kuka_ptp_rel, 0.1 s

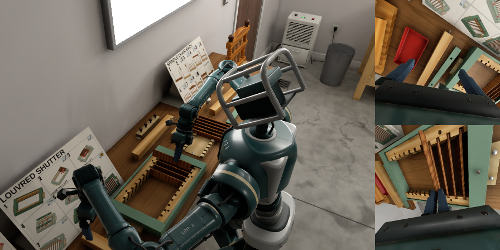R joints 102 38 -106 123 -83 52 -98, 355 -23 113, 0 44 -90, 0 -90 -44, 6. L joints 112 77 -101 103 -83 99 -139, 410 414 185, 1 0 -100, 26 -97 0, 110. Torso joints 378. Base. Camera -104 829 1075, 34 -70 -63, -89 -46 3

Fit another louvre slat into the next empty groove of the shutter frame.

R: PTP_REL {A1 -1.56, A2 -2.08, A3 -0.88, A4 -0.67, A5 -4.03, A6 -2.39, A7 3.14}
R: GRIP(0.0)
